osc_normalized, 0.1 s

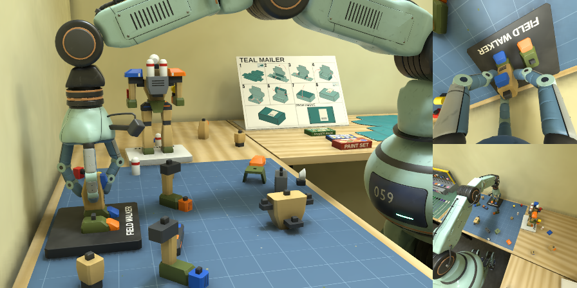R 643 -141 845, -1 1 -100, 95 32 0, 30, tips 0 -22 145, 21 12 145, -20 11 145. Base. Camera 776 585 1099, -45 -86 -23, -89 46 0

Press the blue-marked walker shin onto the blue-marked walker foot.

[0.001, 0.003, 0.004, 0.000, 0.000, 0.000, 0.76, 0.000, -0.059, 0.025, 0.075, 0.041, 0.038, -0.069, 0.038, 0.038, 0.000, 0.000, 0.000]
